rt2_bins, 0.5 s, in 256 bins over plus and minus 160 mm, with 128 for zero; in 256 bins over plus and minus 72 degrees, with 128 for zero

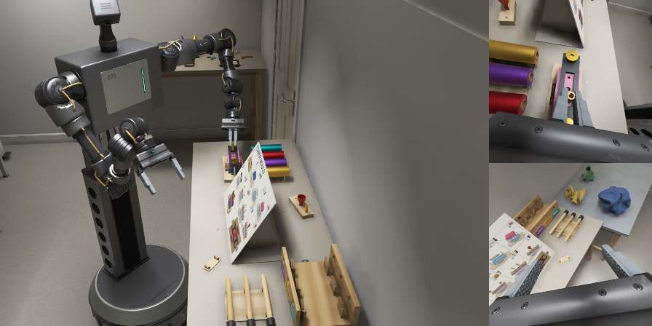R 557 -200 1197, 73 -6 -68, -8 -100 0, 106. L 311 414 989, 44 -55 -71, -78 -62 0, 10. Base. Camera 1453 -922 1968, -53 66 -53, 78 63 0

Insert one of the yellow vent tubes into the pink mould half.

0 128 128 128 128 128 128 9 128 128 121 127 127 128 255 128 128 128
